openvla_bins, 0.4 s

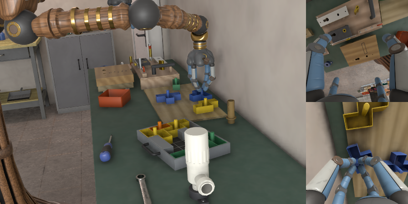R 224 -69 1698, 8 95 32, -78 -14 61, 16, tips 0 -18 179, 18 0 179, 0 18 179, -17 0 179. L -171 -427 2049, 8 95 31, 58 21 -78, 195, tips 0 110 179, 110 0 179, 0 -110 179, -110 0 179. Base. Camera 551, -8 -95 -31

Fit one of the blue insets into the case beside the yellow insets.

128 134 130 128 128 128 0 128 132 126 122 128 125 128 122 125 134 128 125 128 128 128 128 128 128 255 128 128 128 128 128 128 128 128 128 128 128 128 128 128 128
